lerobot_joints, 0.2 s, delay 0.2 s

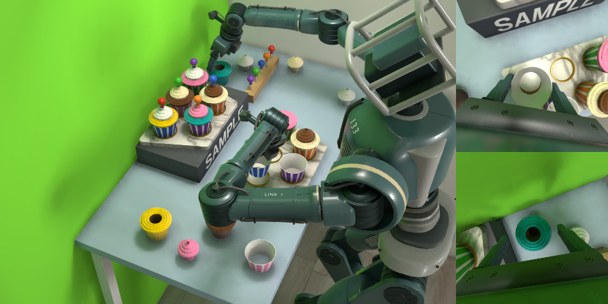R joints 86 35 -92 43 85 -66 17, 683 -380 98, 33 -4 -94, -14 -99 0, 99. L joints 80 21 -91 117 62 -82 66, 391 -16 92, 29 -18 -94, -51 -86 0, 74. Torso joints 366. Base. Camera -69 1121 1381, 30 -63 -72, -91 -42 -2
{"right_j1.pos": 86.0, "right_j2.pos": 35.0, "right_j3.pos": -92.1, "right_j4.pos": 42.7, "right_j5.pos": 85.4, "right_j6.pos": -65.6, "right_j7.pos": 17.0, "right_grip.pos": 90, "left_j1.pos": 80.3, "left_j2.pos": 21.0, "left_j3.pos": -91.0, "left_j4.pos": 116.7, "left_j5.pos": 62.1, "left_j6.pos": -81.8, "left_j7.pos": 66.3, "left_grip.pos": 68, "t1.pos": 365.6, "forward.pos": 0.0, "left.pos": 0.0, "turn_left.pos": 0.0}

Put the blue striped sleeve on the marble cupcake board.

{"right_j1.pos": 82.1, "right_j2.pos": 33.5, "right_j3.pos": -91.3, "right_j4.pos": 39.7, "right_j5.pos": 84.8, "right_j6.pos": -62.3, "right_j7.pos": 16.0, "right_grip.pos": 90, "left_j1.pos": 77.0, "left_j2.pos": 20.8, "left_j3.pos": -93.6, "left_j4.pos": 115.2, "left_j5.pos": 57.6, "left_j6.pos": -79.3, "left_j7.pos": 66.2, "left_grip.pos": 66, "t1.pos": 365.6, "forward.pos": -0.2, "left.pos": -0.2, "turn_left.pos": 0.0}
